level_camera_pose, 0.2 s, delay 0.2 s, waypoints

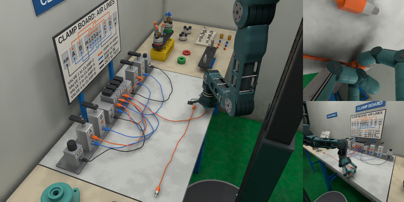R 312 971 1133, 24 82 52, 35 -58 74, 24, tips 0 29 105, 14 8 134, -14 8 135. Base. Camera 973, 0 64 77, 100 0 0
R578743533524582552535442574024t500500500i500500500m500500500 B500500500

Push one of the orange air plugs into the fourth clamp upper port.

R571735539515580558515440579010t500500501i489494491m511494491
